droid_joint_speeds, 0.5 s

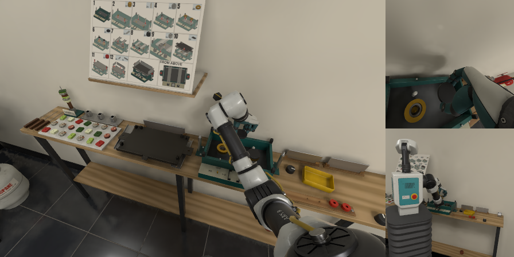R joints 29 27 91 -12 -109 67, 467 -497 157, 0 0 -100, 13 -99 0, 51, tips 15 12 124, 24 78 125, 6 78 125, -10 43 56, -22 42 51. Torso joints 391. Base. Head -28 40. Camera 74 -45 662, 67 -36 -65, -47 -88 0

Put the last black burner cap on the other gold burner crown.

[0.03, -0.27, -0.22, -0.28, 0.10, 0.15, 0.62, 0.000, 0.000, 0.000, 0.000, 0.000, 0.000, 0.000, 0.000, 0.000, 0.000, 0.000, 0.000, 0.000, 0.000, 0.000, 0.000, 0.000, 0.000, 0.000, 0.00, 0.00]
